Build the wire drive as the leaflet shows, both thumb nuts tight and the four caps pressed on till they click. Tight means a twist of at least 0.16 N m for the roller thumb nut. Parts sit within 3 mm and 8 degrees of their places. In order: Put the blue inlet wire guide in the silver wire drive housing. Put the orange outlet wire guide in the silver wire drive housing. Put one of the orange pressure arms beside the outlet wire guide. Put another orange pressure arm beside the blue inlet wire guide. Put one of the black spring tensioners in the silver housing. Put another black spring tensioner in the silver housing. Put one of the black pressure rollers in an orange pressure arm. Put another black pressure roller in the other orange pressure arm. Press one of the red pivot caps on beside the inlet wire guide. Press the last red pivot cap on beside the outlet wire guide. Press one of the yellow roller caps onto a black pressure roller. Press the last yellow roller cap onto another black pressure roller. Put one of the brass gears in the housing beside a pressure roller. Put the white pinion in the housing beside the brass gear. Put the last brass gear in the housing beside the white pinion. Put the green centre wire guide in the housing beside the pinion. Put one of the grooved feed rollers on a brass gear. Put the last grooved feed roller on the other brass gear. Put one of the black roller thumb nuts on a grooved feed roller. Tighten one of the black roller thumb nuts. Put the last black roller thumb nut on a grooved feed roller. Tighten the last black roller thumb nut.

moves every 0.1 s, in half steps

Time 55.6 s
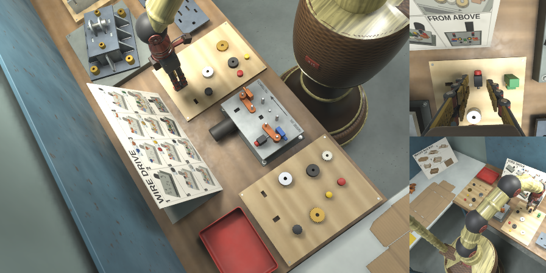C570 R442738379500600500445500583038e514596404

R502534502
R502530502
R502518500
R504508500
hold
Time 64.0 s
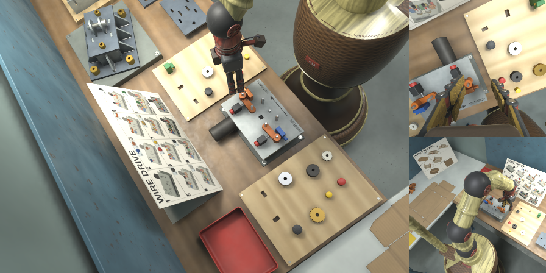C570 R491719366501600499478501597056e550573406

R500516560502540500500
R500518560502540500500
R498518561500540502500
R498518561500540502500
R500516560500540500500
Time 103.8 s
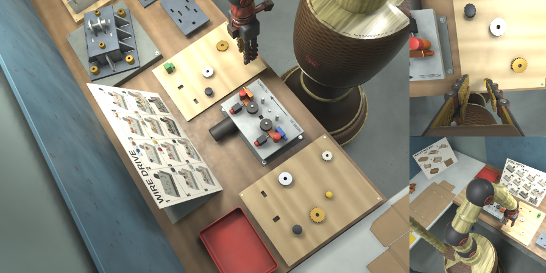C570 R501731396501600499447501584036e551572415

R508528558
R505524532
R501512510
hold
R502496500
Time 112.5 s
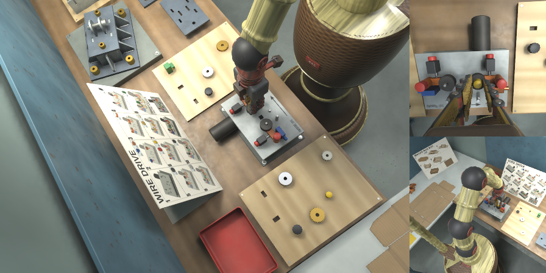C570 R504729349500600500444500583024e551576394

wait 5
R500496504
hold
hold
hold
R500486504
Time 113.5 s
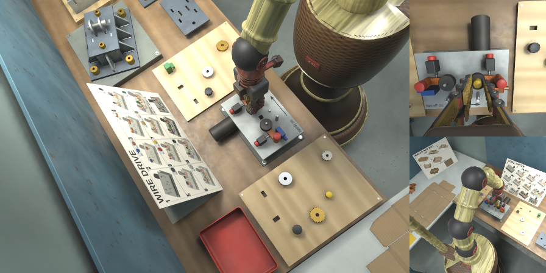C570 R504729349501600500444500583024e551577394

R502472502500500500512
R509452491
R522442476
R543458447
R563486423
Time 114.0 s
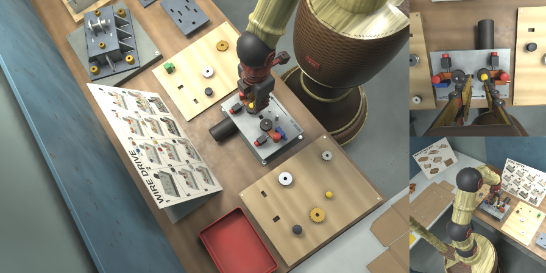C570 R508719344500600500444500583029e557572396

R571506406
R573510404
R575512408
R575510410
R573510410
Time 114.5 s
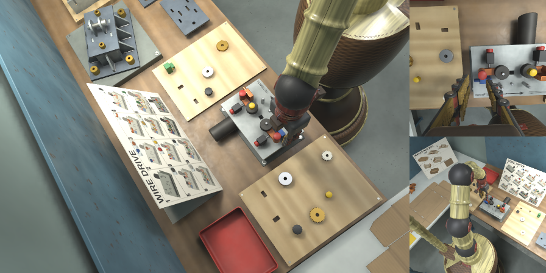C570 R527722320500600501444499583036e563576383

R573510410
R573512408
R573514408498502498500
R573512408
R571514410
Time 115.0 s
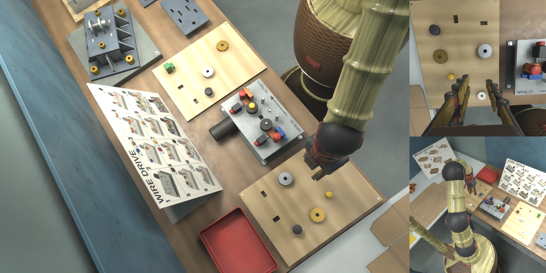C570 R546725297500600501445499583036e569583368

R562530421
R550546439
R531550465
R513538487
R502520500
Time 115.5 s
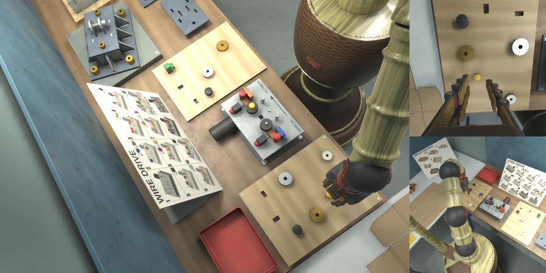C570 R557735283500600501445499583036e573592356

hold
hold
R500498504
R500500502
R500508502
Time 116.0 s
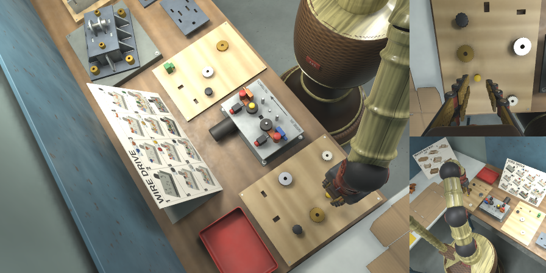C570 R557736283500600500445500583036e572592356

R500520502
R500536504
R500546504498500500500
R500540502
R500526504
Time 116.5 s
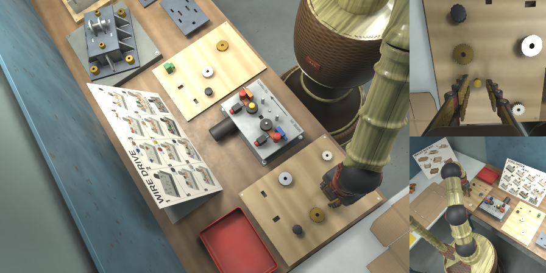C570 R557745283501600500445500583036e571598352

hold
R500498504
hold
R500496502500500500473
hold
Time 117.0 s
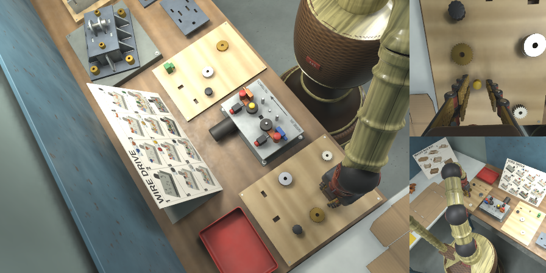C570 R557747283500600500445500583036e571599351

hold
hold
hold
hold
hold
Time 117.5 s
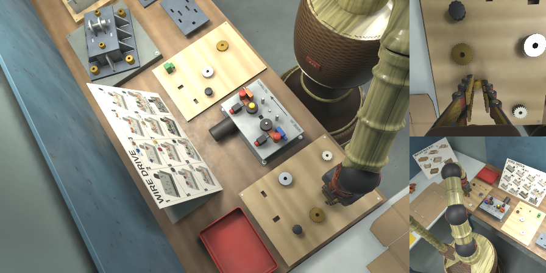C570 R557747283500600500445500583016e571598351

R500498502
hold
hold
hold
hold
R500484504
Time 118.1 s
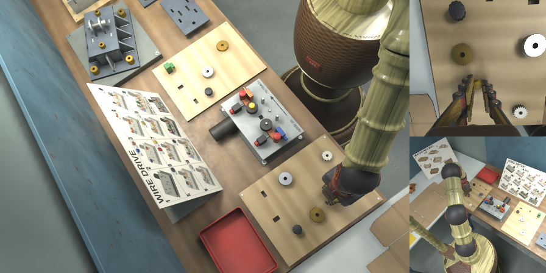C570 R557747283500600500445500583016e571599351

R499466506
R491438513
R481422528
R463420548
R447432568
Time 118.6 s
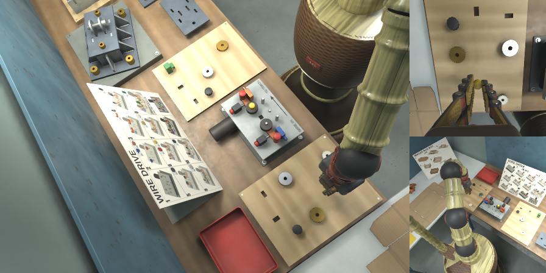C570 R551732289500600499445501583016e571589360

R436450581
R432466585
R431474589
R431474589502498502500
R429474590
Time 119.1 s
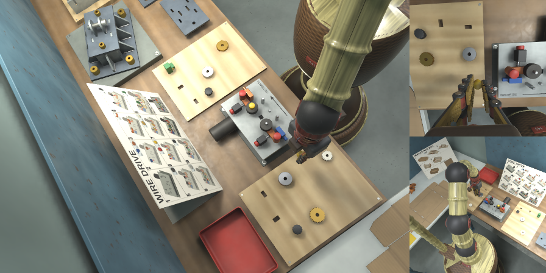C570 R536724308501600499445501583016e565579376

R429474590
R429474590
R431476589
R438498581
R449522568
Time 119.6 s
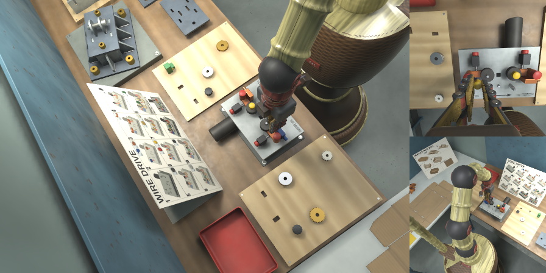C570 R517720331501600499444501583016e560574390

R468534539
R486530518
R498518504
hold
hold
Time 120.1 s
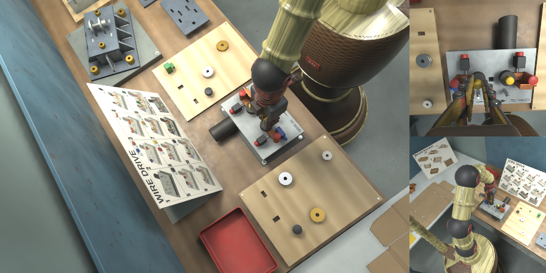C570 R514726334500600500444500583016e556577388

hold
R500502504
R500508504
R500508504
R500504502
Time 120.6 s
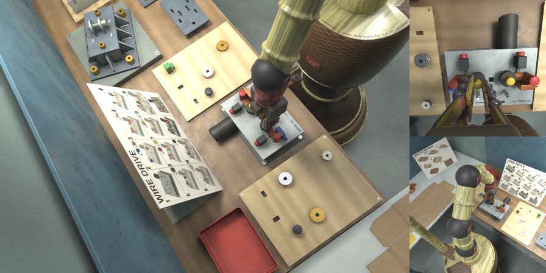C570 R514728335500600500444500583016e556577388

R500502502
R500504504
R500506504
R500508502
R500510502
